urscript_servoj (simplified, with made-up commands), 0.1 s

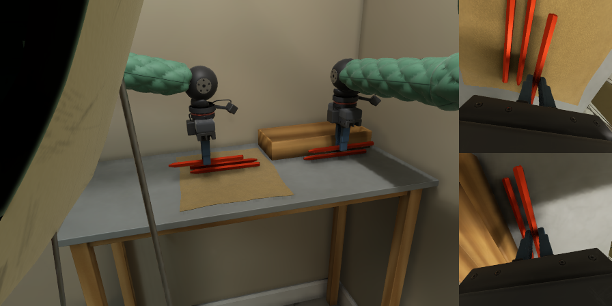R joints 20 47 -24 79 50 -85 -90, 738 -600 51, 0 0 -100, -99 -12 0, 14. L joints 62 7 -97 79 63 -76 -6, 689 -195 60, -1 0 -100, -99 -12 0, 14. Torso joints 946. Base. Camera -127 -214 400, 93 -5 -37, -8 -100 -5
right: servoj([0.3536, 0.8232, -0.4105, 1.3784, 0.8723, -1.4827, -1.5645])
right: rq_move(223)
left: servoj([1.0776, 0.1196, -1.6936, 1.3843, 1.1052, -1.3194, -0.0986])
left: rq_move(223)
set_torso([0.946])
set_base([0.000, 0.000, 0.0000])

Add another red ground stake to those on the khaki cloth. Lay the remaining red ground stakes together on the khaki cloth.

right: servoj([0.3537, 0.8221, -0.4115, 1.3792, 0.8713, -1.4831, -1.5633])
right: rq_move(255)
left: servoj([1.0709, 0.0462, -1.6908, 1.2969, 1.0999, -1.3102, -0.1186])
left: rq_move(255)
